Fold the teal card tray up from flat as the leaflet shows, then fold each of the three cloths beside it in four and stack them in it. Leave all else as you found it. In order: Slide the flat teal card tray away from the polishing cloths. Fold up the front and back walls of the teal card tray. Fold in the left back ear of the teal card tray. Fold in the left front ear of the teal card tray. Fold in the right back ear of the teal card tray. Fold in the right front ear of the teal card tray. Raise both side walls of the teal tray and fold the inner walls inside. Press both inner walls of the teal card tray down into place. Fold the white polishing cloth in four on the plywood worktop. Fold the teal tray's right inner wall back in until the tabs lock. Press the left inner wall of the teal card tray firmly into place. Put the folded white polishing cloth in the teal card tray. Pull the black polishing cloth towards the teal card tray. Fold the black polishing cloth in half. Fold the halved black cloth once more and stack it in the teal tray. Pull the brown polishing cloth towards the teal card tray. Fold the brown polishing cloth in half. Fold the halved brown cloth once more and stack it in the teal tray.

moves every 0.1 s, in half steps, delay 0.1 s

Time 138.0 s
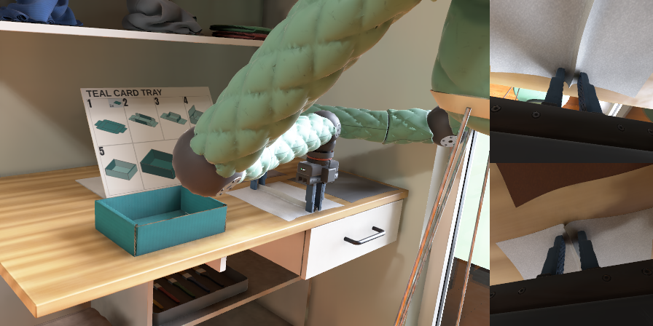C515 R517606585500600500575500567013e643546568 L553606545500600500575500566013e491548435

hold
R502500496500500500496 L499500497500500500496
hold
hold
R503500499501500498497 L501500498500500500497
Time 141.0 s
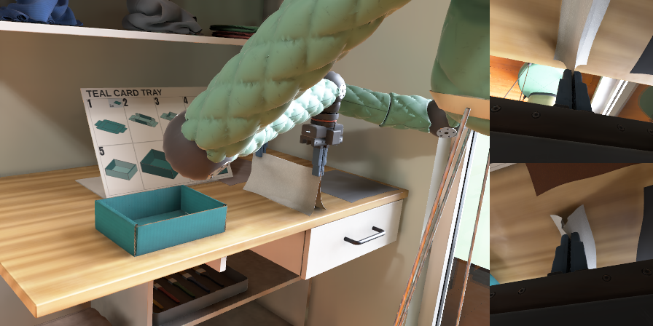C515 R518581584500600500575500566002e643540573 L553581544500600500575500566002e487542439

R499478497 L499478497
hold
L501494498
hold
hold
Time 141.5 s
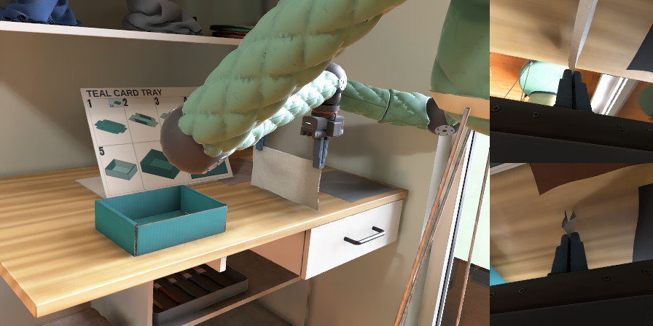C515 R517577584500600500575500566002e642539574 L553577545500600500575500566002e485541440

hold
hold
hold
hold
hold
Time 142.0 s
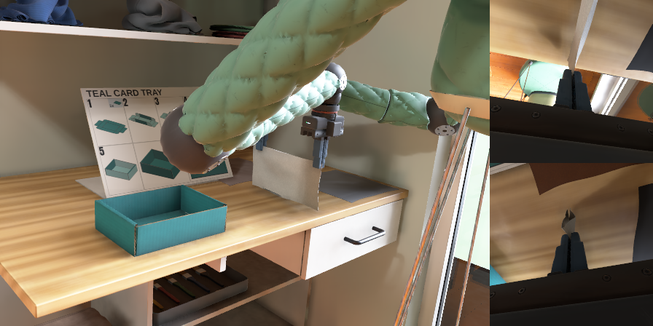C515 R518577584500600500575500566002e642539574 L553577545500600500575500566002e486541440

hold
hold
hold
hold
hold
hold
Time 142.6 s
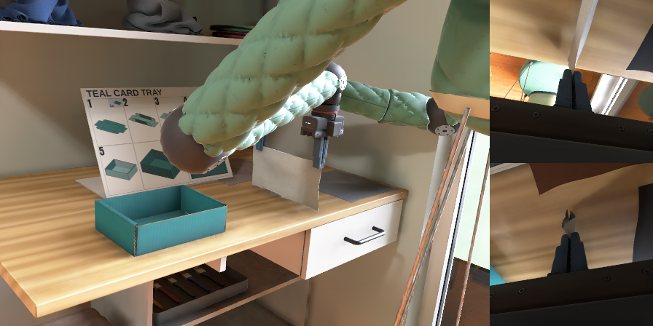C515 R518577584500600500575500566002e642540574 L553577545500600500575500566002e486541440

hold
R498502495 L498502495
R495508493 L496508491
R490514490e483500498 L491514486
R486516488 L488518484
R484518484 L483520482
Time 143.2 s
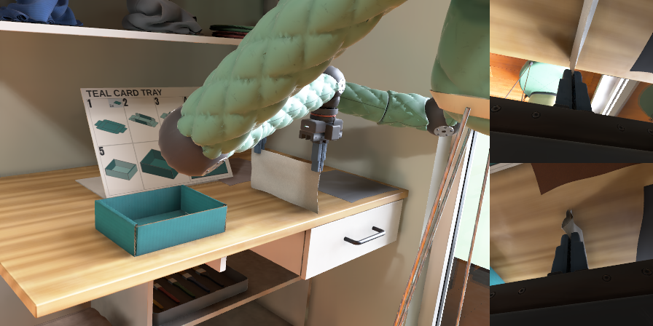C515 R516579583500600500575500566002e641540574 L552579543500600500575500566002e485541438

R481518481 L482520479
R479518480 L482518479
R479518480 L481518481
R482520479 L479520480
R482520479 L481520481
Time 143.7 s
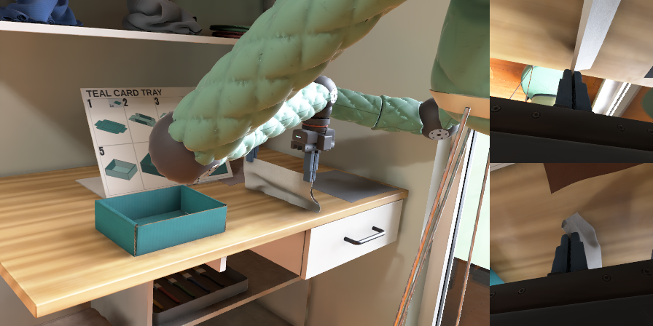C515 R511585579501600500575500566002e637542571 L547585539500600500575500566002e483542432

R481520481 L484522480
R482520483 L483522482
R483520482 L483522482
R483520482 L483520482
R483520482 L481522481
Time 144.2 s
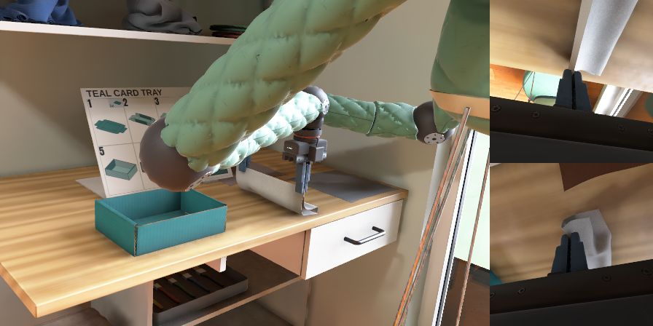C515 R506591574500600500575500566002e632545568 L542591534500600500575500566002e481544425

R483522482 L481522481
R483522482 L483522482
R483520482 L484522483e491498484
R483520482 L484522483e489498483
R483520482 L483520482
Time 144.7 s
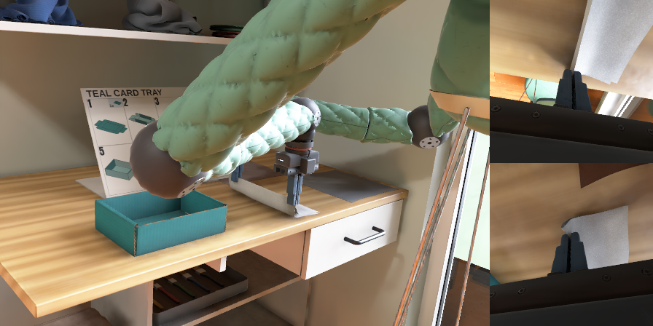C515 R501599570500600500575500566002e627548564 L537599530500600500575500566002e478544418

R483520482 L481520481
R481520481 L482520479
R483516482 L484516480
R484510483 L484510483
R487506486 L487506486
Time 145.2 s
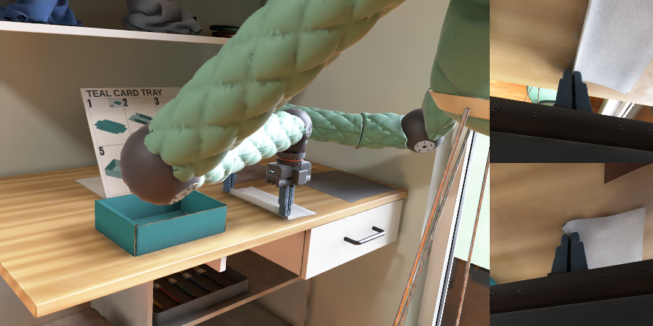C515 R496604566500600500575499566002e623550561 L532603525500600500575500566002e477545413

R490504490 L491504491
L497500494
L499498497
hold
hold
R501496498500500500522 L501498498500500500522
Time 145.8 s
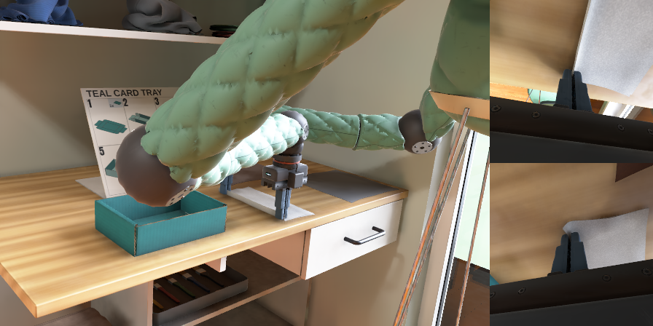C515 R495605565500600500575500566002e621550559 L530605524500600500575500566002e476545411

hold
hold
hold
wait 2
R498494495 L498494495
R495492493 L495490493
